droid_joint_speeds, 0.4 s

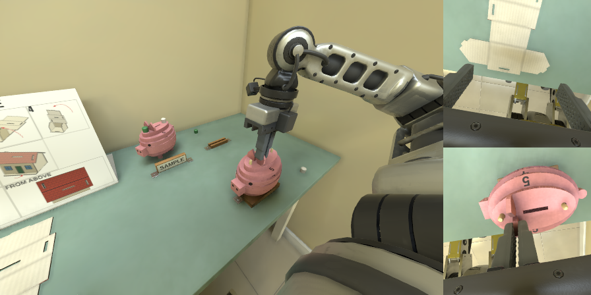R joints 134 81 -107 129 -65 102 49, 291 -295 152, 0 8 -100, 4 -100 -8, 5. L joints 149 52 -115 115 131 -98 58, 321 211 242, 0 0 -100, 0 -100 0, 110. Torso joints 238. Base. Head -35 35. Camera 112 -50 369, 67 -47 -57, -57 -82 0

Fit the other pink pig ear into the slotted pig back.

[-0.04, -0.13, -0.01, 0.08, -0.09, 0.01, 0.14, 1.00, 0.00, 0.00, 0.00, 0.00, 0.00, 0.00, 0.00, 0.00, 0.000, 0.000, 0.000, 0.000, 0.00, 0.00]
